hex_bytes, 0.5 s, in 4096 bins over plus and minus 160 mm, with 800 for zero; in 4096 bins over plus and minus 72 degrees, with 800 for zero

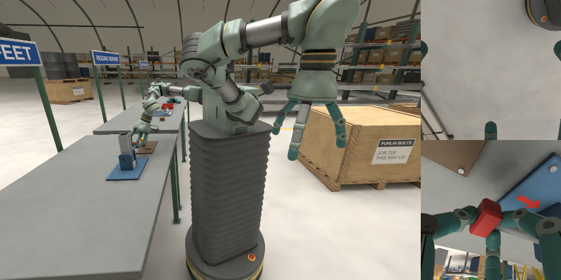R -428 435 1030, -41 89 -20, 15 -15 -98, 22, tips 0 -24 146, 13 10 144, -12 10 144. L 206 157 400, 0 100 0, -42 0 91, 142, tips 0 82 147, 71 -41 147, -71 -41 147. Base. Camera 516, 0 37 93, 100 -1 0

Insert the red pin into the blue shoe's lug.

7FC95A83B800800800F38800800800800800800800800800800800800800800800000800800800800800800800800800800800800
